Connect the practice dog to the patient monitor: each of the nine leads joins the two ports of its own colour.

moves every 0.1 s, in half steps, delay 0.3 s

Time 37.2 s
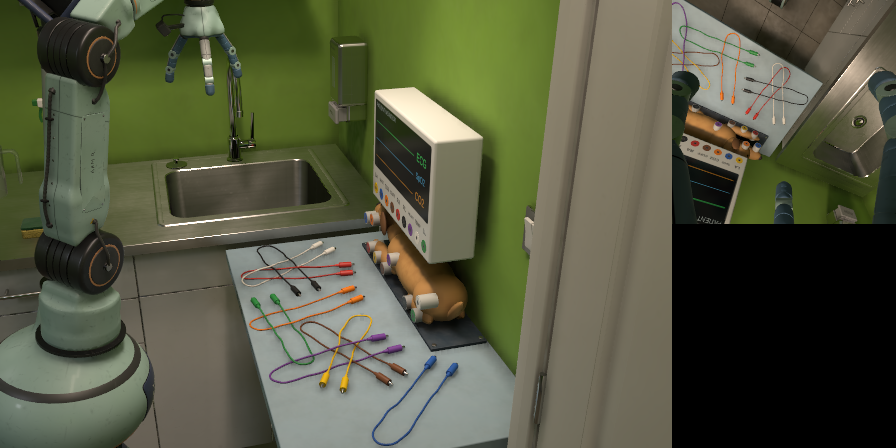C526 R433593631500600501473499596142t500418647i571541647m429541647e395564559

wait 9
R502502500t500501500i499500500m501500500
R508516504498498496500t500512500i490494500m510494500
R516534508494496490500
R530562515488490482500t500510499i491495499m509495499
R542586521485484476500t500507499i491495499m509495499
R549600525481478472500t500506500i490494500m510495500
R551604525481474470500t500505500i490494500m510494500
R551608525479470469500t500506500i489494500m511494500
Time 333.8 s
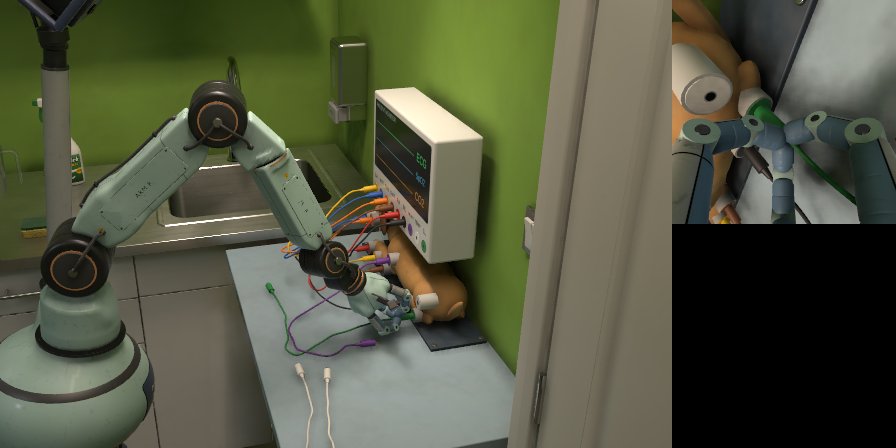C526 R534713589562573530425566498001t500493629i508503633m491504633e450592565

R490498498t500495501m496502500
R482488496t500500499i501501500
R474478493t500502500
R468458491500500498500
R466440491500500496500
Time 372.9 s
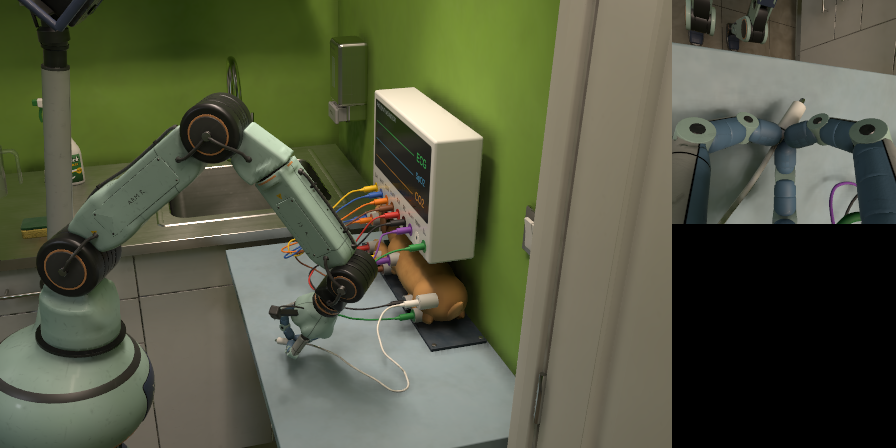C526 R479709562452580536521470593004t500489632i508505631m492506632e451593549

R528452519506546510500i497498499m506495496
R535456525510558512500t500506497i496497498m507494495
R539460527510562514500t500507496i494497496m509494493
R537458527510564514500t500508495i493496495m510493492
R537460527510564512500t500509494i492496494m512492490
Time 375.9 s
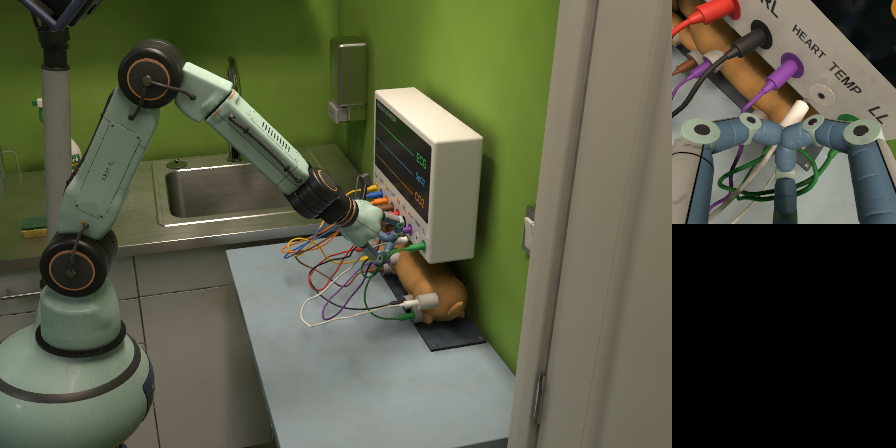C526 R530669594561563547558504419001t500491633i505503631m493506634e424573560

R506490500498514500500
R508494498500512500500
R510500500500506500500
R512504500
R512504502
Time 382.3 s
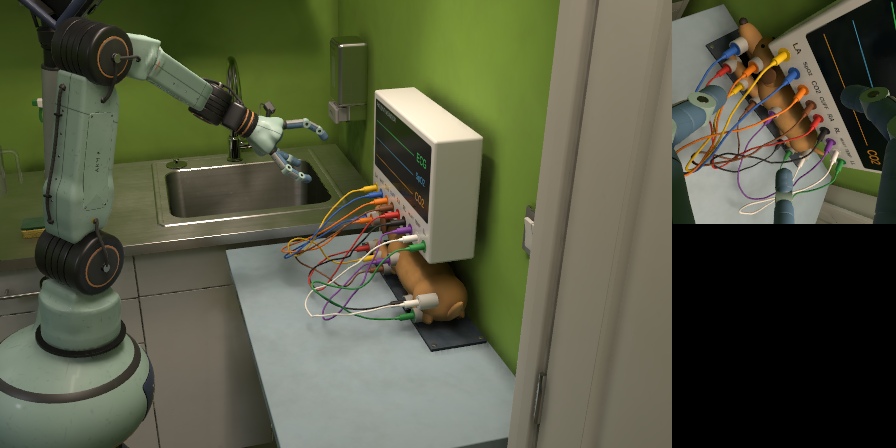C526 R483643647579557522551459424104t500440647i552530647m448530647e398565565

done
